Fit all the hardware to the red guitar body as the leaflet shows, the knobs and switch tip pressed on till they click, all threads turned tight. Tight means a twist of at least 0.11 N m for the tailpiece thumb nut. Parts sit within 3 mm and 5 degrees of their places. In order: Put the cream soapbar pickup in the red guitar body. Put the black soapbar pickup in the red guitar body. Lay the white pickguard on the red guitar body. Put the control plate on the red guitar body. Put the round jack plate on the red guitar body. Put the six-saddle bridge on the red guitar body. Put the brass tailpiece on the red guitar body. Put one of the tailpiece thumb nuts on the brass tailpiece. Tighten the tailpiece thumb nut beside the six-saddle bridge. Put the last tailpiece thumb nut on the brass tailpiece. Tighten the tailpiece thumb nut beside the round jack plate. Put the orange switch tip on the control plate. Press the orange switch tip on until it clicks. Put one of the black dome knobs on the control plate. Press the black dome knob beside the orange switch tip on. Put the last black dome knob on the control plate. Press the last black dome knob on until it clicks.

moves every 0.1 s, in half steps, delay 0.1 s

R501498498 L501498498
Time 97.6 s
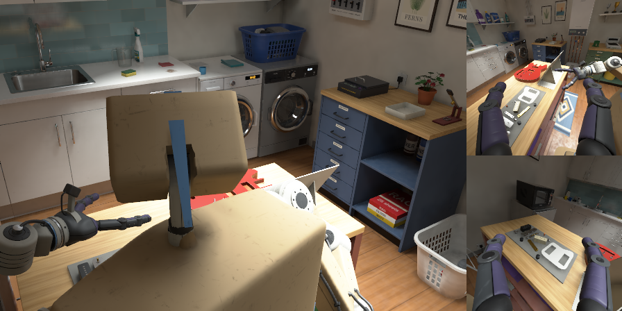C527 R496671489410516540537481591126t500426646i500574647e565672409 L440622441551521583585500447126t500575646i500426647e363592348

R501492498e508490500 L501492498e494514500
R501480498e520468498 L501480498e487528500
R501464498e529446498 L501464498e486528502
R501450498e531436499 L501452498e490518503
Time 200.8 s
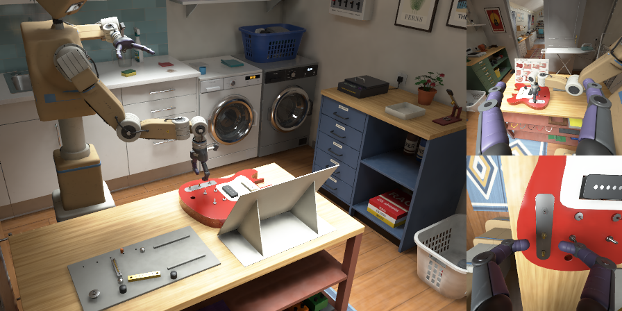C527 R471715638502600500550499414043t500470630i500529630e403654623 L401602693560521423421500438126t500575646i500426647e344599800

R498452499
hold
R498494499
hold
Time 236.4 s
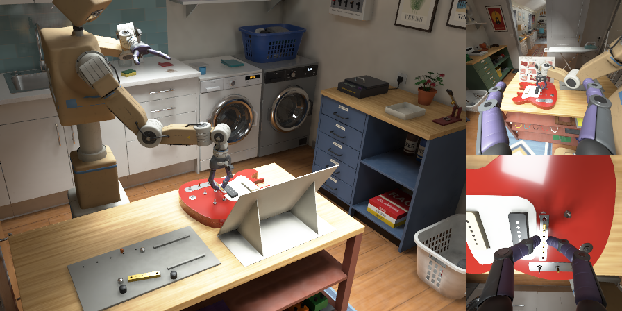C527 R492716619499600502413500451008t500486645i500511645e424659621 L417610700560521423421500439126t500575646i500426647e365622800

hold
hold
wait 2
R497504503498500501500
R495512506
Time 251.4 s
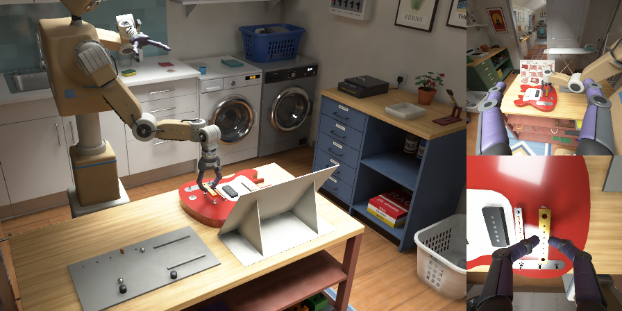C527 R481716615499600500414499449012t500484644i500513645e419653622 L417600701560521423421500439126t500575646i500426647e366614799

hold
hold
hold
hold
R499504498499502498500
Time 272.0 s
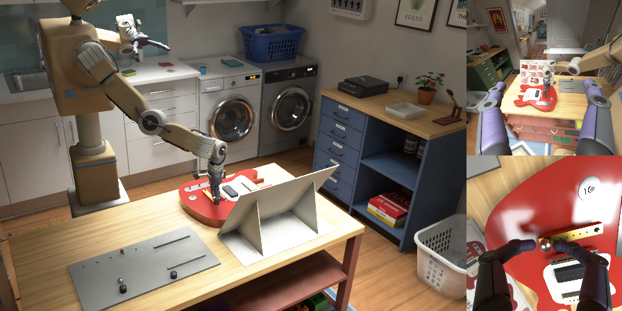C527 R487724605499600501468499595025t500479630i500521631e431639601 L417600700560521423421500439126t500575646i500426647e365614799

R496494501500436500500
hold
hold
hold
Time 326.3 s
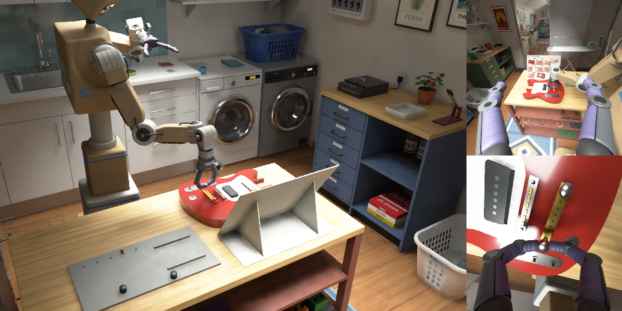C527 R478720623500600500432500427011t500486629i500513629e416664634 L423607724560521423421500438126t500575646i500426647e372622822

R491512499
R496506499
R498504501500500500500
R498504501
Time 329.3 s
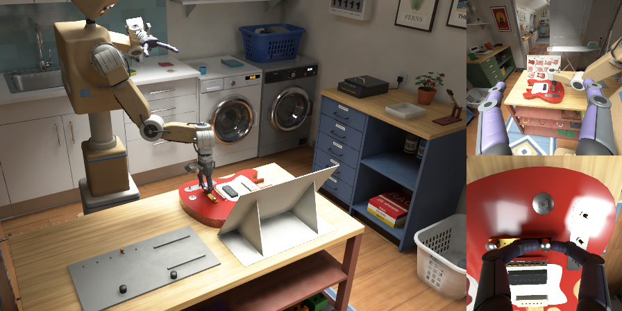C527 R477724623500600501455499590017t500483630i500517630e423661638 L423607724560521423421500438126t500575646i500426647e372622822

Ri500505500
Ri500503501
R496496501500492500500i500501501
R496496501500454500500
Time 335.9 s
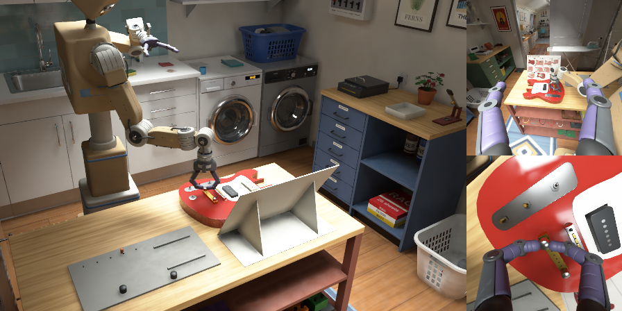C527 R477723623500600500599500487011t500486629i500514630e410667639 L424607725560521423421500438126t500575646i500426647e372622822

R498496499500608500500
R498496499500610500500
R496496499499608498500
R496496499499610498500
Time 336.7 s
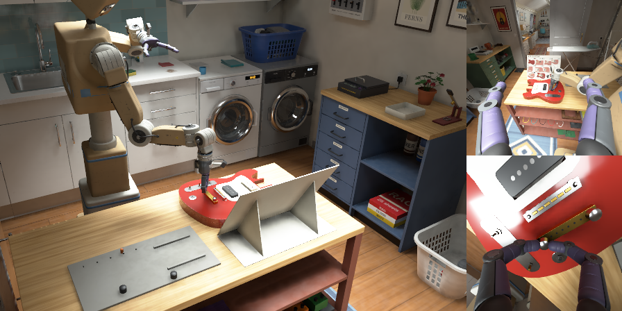C527 R477723623500600500480500402011t500486629i500514630e412666637 L424607724560521423421500438126t500575646i500426647e372622822

R496496501500608500500
R496496501500610500500
R496496501500608500500
R496496501500608500500e520490502
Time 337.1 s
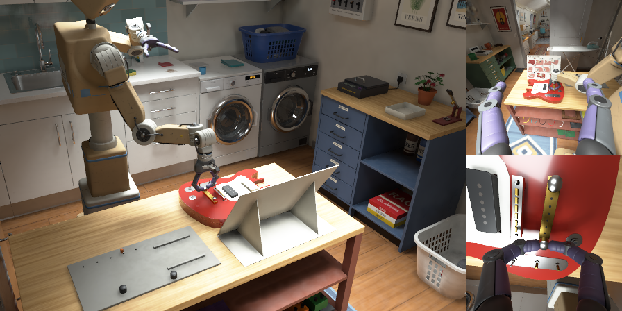C527 R477723623500600500415500447011t500486629i500514630e416665636 L423607724560521423421500438126t500575646i500426647e372622822

R496496501500608500500
R496496501500608500500e511494503
R496496501500608500500e507498502
R496496501500610500500e509496501
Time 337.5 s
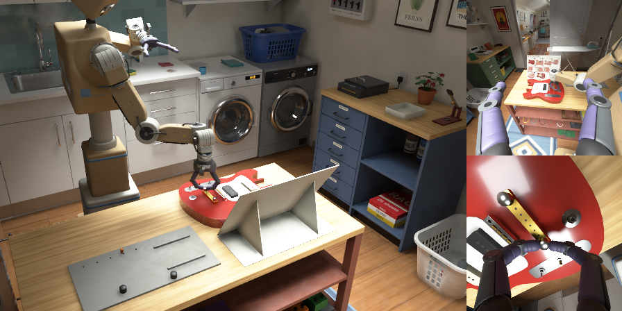C527 R477723623501600500403501525011t500486629i500514630e419663636 L423607724560521423421500438126t500575646i500426647e372622822

R496496501500610500500e511494503
R498496501500600500500
R498494501500564500500e512494505
R498494501500524500500
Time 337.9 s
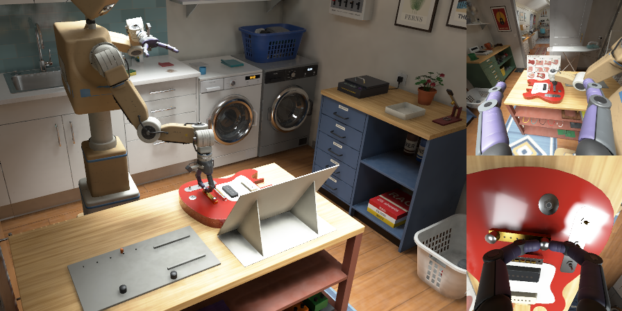C527 R477723623500600500447501585011t500486629i500514630e421662636 L423607724560521423421500438126t500575646i500426647e372622822

hold
hold
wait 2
Rt500504498i500493497
Rt500499500i500499500
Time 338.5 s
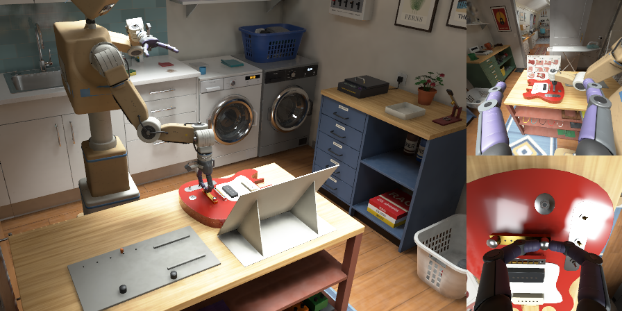C527 R477723623500600500451500587011t500486629i500514630e421662636 L423607724560521423421500438126t500575646i500426647e371622822

Rt500498500i500502500
Rt500496500i500504500
Rt500494500i500505499
Ri500505499
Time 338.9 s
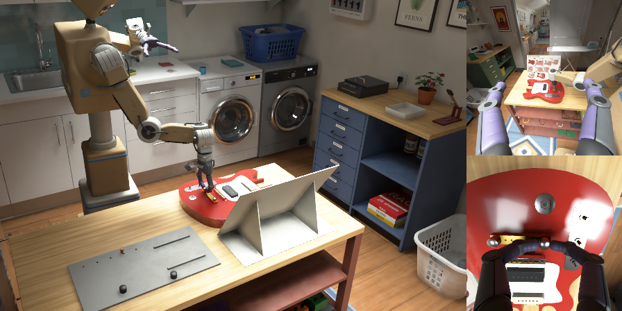C527 R477723623500600500451501587016t500484629i500516631e421662636 L423607724560521423421500438126t500575646i500426647e371622822

Ri500503500
hold
R496496501500476500500
R496496501500432500500
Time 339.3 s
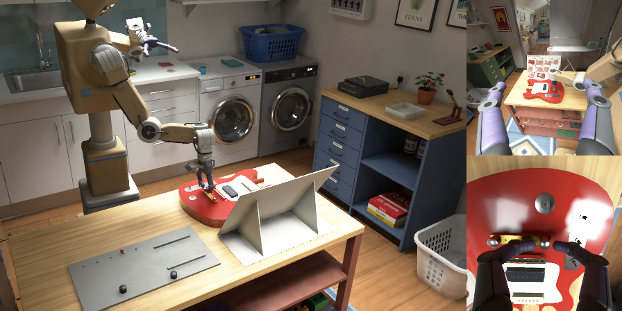C527 R477723623500600500451500587025t500479630i500521630e421662636 L423607724560521423421500438126t500575646i500426647e371622822

R496496501500402500500
R496496501500392500500
R496498501500392500500
R498498501499394498500
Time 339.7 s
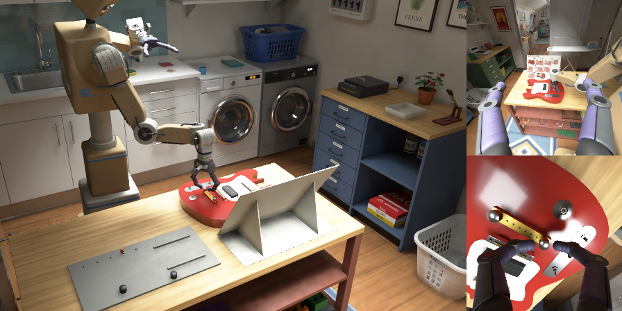C527 R477723623499600500405500531026t500479630i500521631e416664636 L423607724560521423421500438126t500575646i500426647e371622822

R498496501501390498500
R496496501502392499500
R496496501500390500500
R498496501499390498500
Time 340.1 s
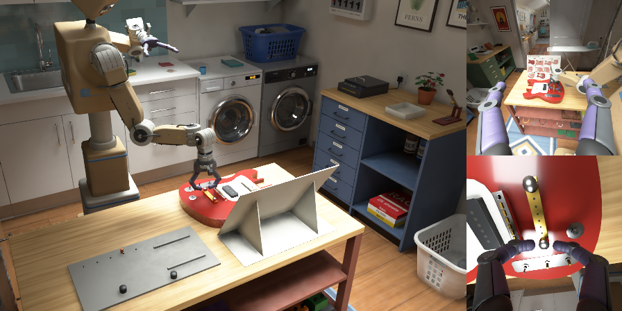C527 R477723623500600500408500461026t500479630i500521631e413665637 L423607724560521423421500438126t500575646i500426647e371622822

R498496501499390498500
R496498501499388498500
R496498501500392500500
R498496501500390500500
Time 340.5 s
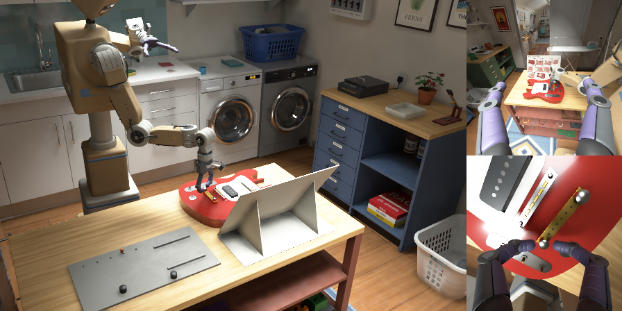C527 R477723623500600499466499406026t500479630i500521631e411667638 L423607724560521423421500438126t500575646i500426647e371622822

R498496501502392499500
R498496501502390499500
R498496501500392500500
R498496501500394500500
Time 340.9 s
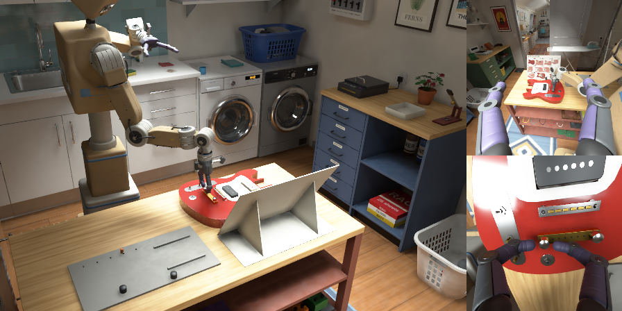C527 R477723623500600500547500411026t500479630i500521631e410667639 L423607724560521423421500438126t500575646i500426647e371622822

R496498501500392500500
R496498501500392500500
R498496501500392500500
R498496501500392500500
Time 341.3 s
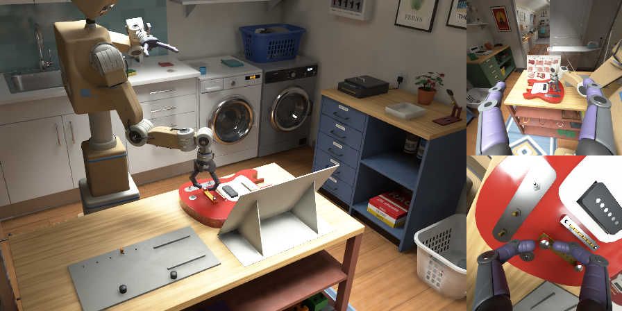C527 R477723623500600500596500473026t500479630i500521631e411667640 L423607724560521423421500438126t500575646i500426647e371622822

R498496499500390500500
R498496499500388500500e524490497
R498496501500390500500
R496496501500392500500
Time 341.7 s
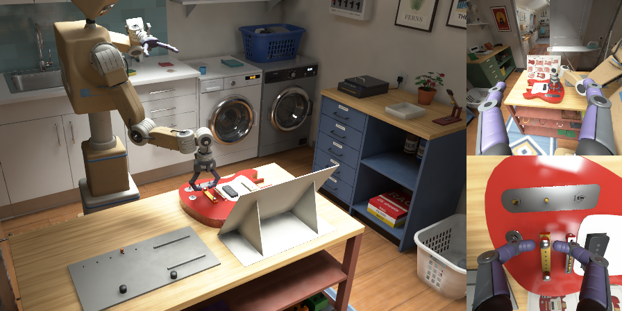C527 R477723623500600499585500552026t500479630i500521631e414666640 L423607724560521423421500438126t500575646i500426647e371622822

R498496501501390502500
R498496501501392502500
R498496501500390500500
R496496501500390500500e509496495
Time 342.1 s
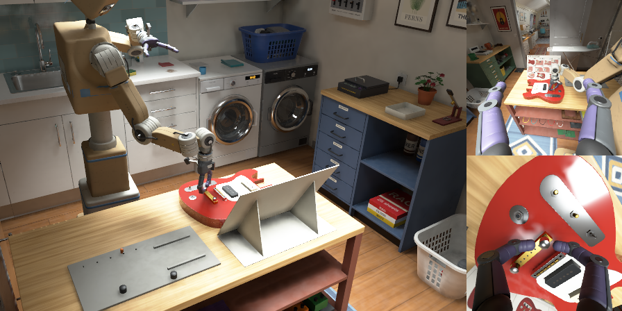C527 R477723623500600500520500598026t500479630i500521631e418664638 L423607724560521423421500438126t500575646i500426647e372622822

R496496501500390500500e502500499
R496496501500390500500e501500498
R496496501498414501500
R496496501498460501500
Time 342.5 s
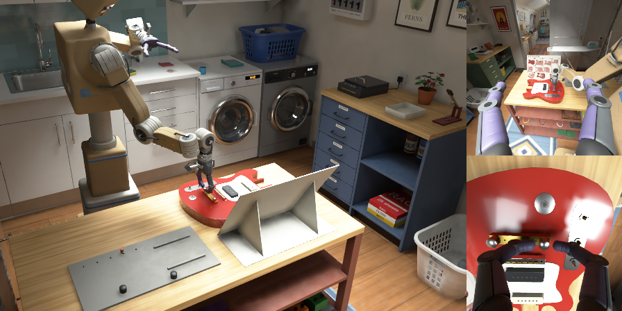C527 R477723623500600500442500581026t500479630i500521631e419663638 L423607724560521423421500438126t500575646i500426647e372622822

hold
hold
hold
hold
hold
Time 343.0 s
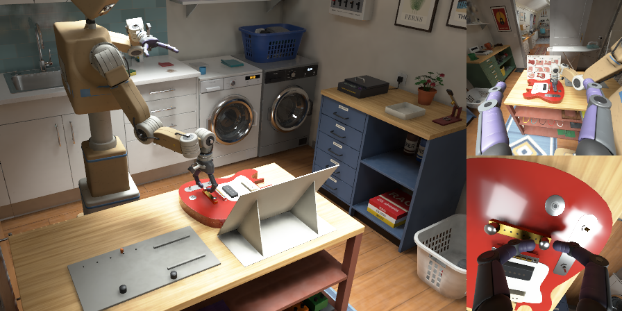C527 R477723623500600500428500570026t500479630i500521631e420663637 L423607724560521423421500438126t500575646i500426647e372622822

hold
Rt500506500i500495500
R498498501502500499500
Ri500495500
Rt500503501i500495500
Ri500495500
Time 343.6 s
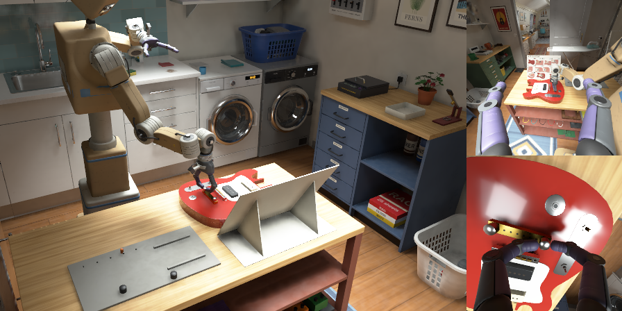C527 R477723623500600500428500570016t500484630i500517631e420663637 L423607724560521423421500438126t500575646i500426647e372622822

R497496503500506500500t500498500i500498499
R496496501500544500500t500502497i500493495
R498496501500586500500t500506495i500488492
R498496501500606500500t500507495i500487492
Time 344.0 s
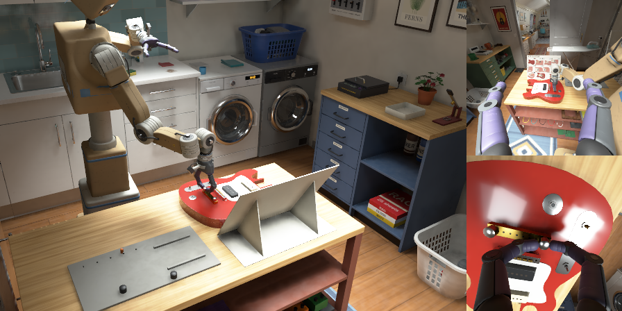C527 R477723623500600501438500579014t500484630i500515631e419663638 L423607724560521423421500438126t500575646i500426647e372622822

R498494501500608500500t500508496i500487494
R498494501500610500500
R498494501500610500500
R498496501498608499500i500487493
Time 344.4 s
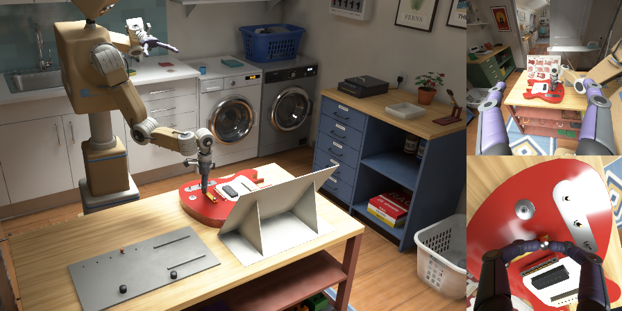C527 R477723623500600501515499599011t500485629i500513630e415665640 L423607724560521423421500438126t500575646i500426647e372622822

R498496501498610501500
R498496501500608500500
R498496499500610500500
R498496499500610500500
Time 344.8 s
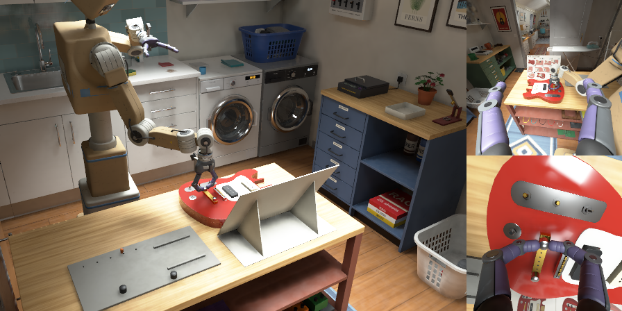C527 R477723623500600500582500557011t500485629i500513630e412666640 L423607724560521423421500438126t500575646i500426647e372622822

R496496501500608500500
R496496501499610498500
R496496501500610500500
R496496501500608500500
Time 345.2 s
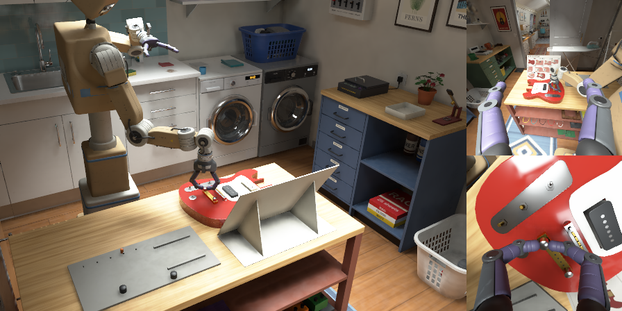C527 R477723623500600500598500478011t500485629i500513630e410667639 L424607724560521423421500438126t500575646i500426647e372622822

R496496501500608500500
R496496501500608500500
R496496501500610500500
R496496501500608500500
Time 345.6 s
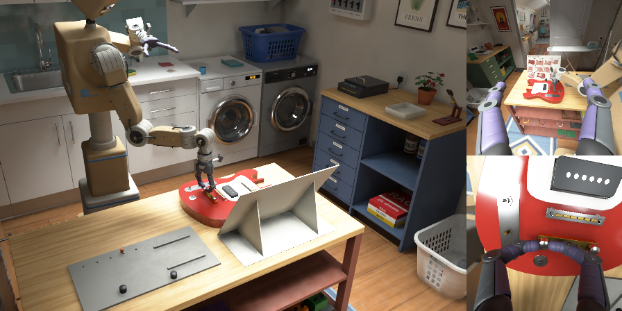C527 R477723623500600501551500414011t500485629i500513630e411667638 L423607724560521423421500438126t500575646i500426647e372622822

R496494501500608500500
R496494501500612500500
R496496501500610500500
R499496502500610500500
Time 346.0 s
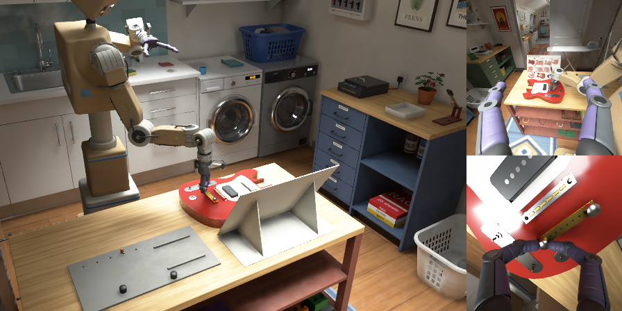C527 R477723623501600501463501407011t500485629i500513630e413666637 L424607724560521423421500438126t500575646i500426647e371622822

R499496502501610502500
R498494501501608502500
R499494502498610501500
R499496502498608501500
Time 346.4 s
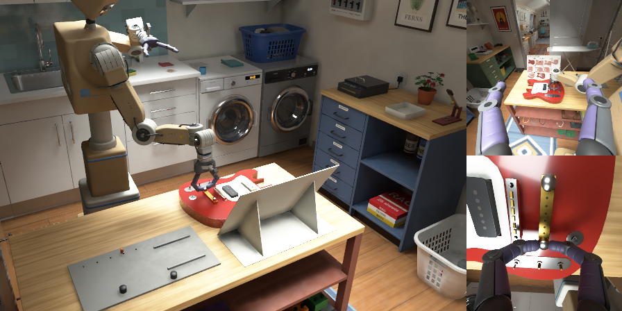C527 R477723623500600501410501456011t500485629i500513630e416664637 L423607724560521423421500438126t500575646i500426647e371622822

R498494501500610500500e515492502
R498494501500608500500e507496502
R498496501500608500500e509496501
R498496501501610502500
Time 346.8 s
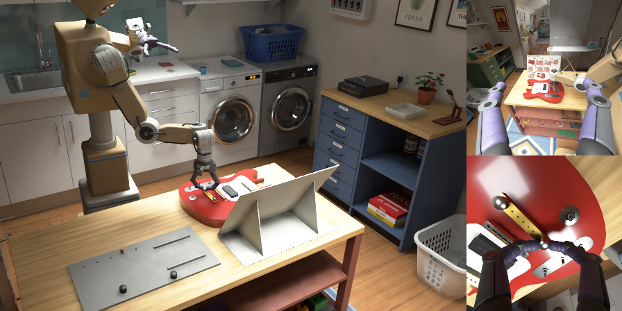C527 R477723623501600500406501534011t500485629i500513630e419663637 L423607724560521423421500438126t500575646i500426647e371622822

R498494501501602502500e516492504
R498494501500564500500
R498494501500524500500
hold
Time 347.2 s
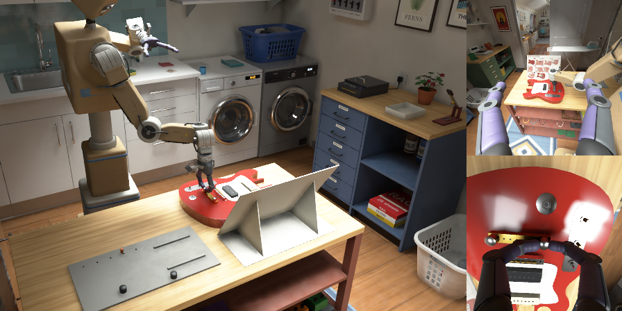C527 R477723623500600500450500586011t500486629i500513630e421662637 L424607724560521423421500438126t500575646i500426647e371622822

R498496501500500500500
hold
hold
Rt500505497i500489494
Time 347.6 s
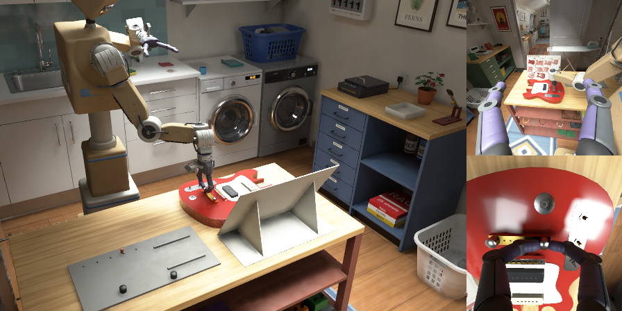C527 R477723623500600500450500587012t500485629i500514631e421662637 L423607724560521423421500438126t500575646i500426647e371622822

Rt500502499i500496498
Rt500499500i500501500
Rt500497500i500503500
Rt500495500i500505500
Rt500494501i500506500
Rt500496501i500505500
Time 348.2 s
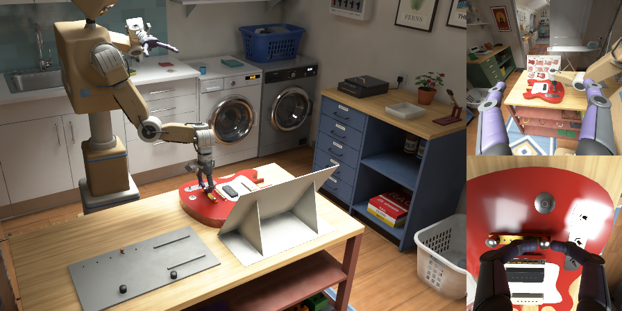C527 R477723623500600500450500587019t500481629i500517631e421662637 L424607724560521423421500438126t500575646i500426647e371622822

Ri500502500
R496496501500492500500
R496496501500454500500
R496496501499414498500t500501500
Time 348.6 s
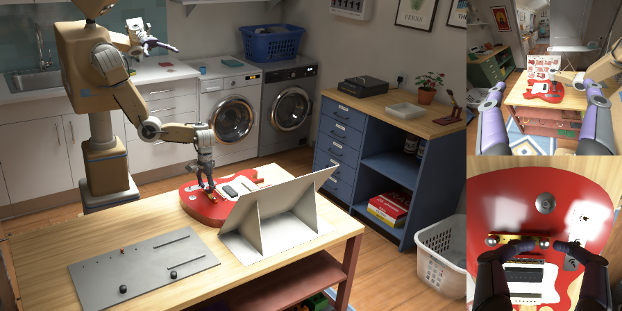C527 R477723623500600500445500583026t500478630i500521631e421662637 L423607724560521423421500438126t500575646i500426647e371622822

R496496501499394498500
R498496501499392498500
R498496501500392500500
R498496501500392500500
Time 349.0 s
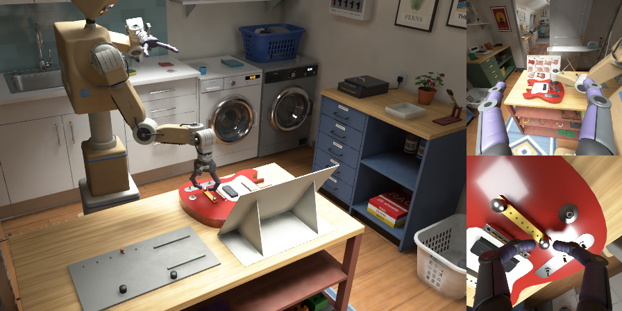C527 R477723623500600500402500521025t500479630i500521631e417664637 L423607724560521423421500438126t500575646i500426647e371622822

R496496501499392498500
R496496501501394498500
R496496499501392498500
R498496501499392498500
